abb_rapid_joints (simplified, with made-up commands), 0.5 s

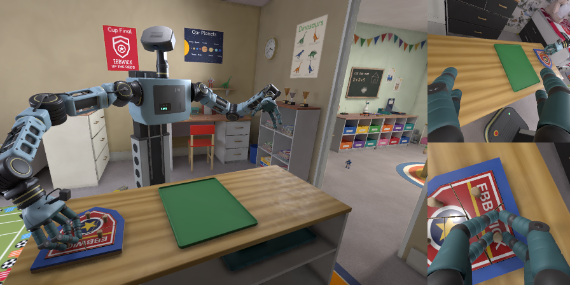R joints 25 82 -46 63 125 -60 8, 443 -563 825, 36 35 -87, 71 -70 1, 0, tips 19 -6 130, 19 7 130, -19 11 131, -19 -14 131. L joints 32 52 -4 96 -79 83 -103, 532 266 1072, 37 -76 -53, -65 -62 44, 112, tips 19 66 131, 19 -66 131, -19 -66 131, -19 66 131. Torso joints 681. Base. Camera 1009 -627 1241, -65 70 -30, 73 68 3
T_ROB_R: MoveAbsJ [25.4,82.5,-46.4,63.5,125.3,-59.9,7.7], v10, fine, tool0;
T_ROB_R: g_MoveTo 0.0;
T_ROB_R: Set_thumb [18.6,-6.3,130.4];
T_ROB_R: Set_index [18.6,6.9,130.3];
T_ROB_R: Set_middle [-18.6,10.7,131.1];
T_ROB_R: Set_ring [-18.6,-13.6,130.9];
T_ROB_L: MoveAbsJ [31.8,52.0,-3.6,96.4,-78.7,83.3,-103.3], v10, fine, tool0;
T_ROB_L: g_MoveTo 111.7;
T_ROB_L: Set_thumb [18.6,66.1,131.0];
T_ROB_L: Set_index [18.6,-66.2,131.0];
T_ROB_L: Set_middle [-18.6,-66.2,131.0];
T_ROB_L: Set_ring [-18.6,66.2,131.0];
Set_torso [681.2];
Set_base [0.0,0.0,0.0];

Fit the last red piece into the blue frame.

T_ROB_R: MoveAbsJ [25.4,82.3,-46.4,63.4,125.2,-59.9,7.6], v10, fine, tool0;
T_ROB_R: g_MoveTo 19.4;
T_ROB_R: Set_thumb [18.6,-17.7,131.4];
T_ROB_R: Set_index [18.6,18.0,131.3];
T_ROB_R: Set_middle [-18.6,19.3,131.1];
T_ROB_R: Set_ring [-18.6,-18.3,130.9];
T_ROB_L: MoveAbsJ [31.8,52.0,-3.7,96.4,-78.8,83.3,-103.3], v10, fine, tool0;
